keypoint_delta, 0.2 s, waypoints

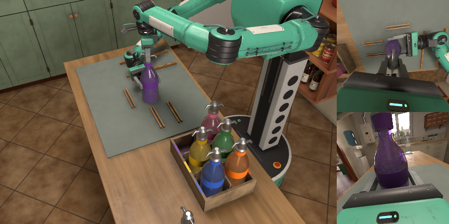R -99 946 1120, 46 0 -89, -89 -2 -46, 79. L -100 803 1124, -1 100 -1, -11 0 99, 27. Base. Camera 1055, -1 71 70, 100 2 0

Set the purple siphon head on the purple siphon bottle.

R499499501491500496509500505 L501500500510500475491500528 B500500500
